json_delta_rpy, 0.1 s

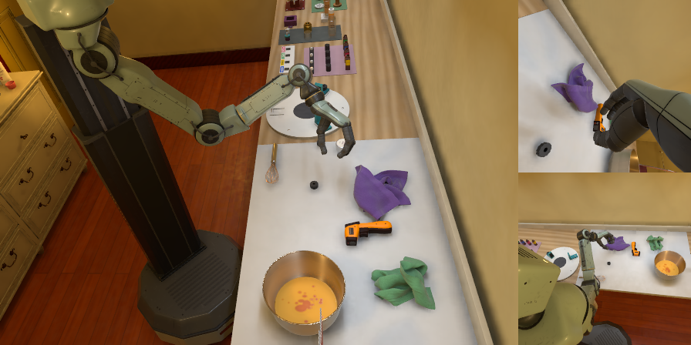R 517 456 160, 25 -44 -86, 88 48 0, 38, tips 19 28 148, 27 85 150, 5 85 150, -16 85 146. Base. Camera 1198 -288 1074, -60 39 -70, 65 75 -14

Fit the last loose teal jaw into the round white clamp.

{"base": {"forward": 13.5, "left": -0.1, "turn_left": -0.7}}
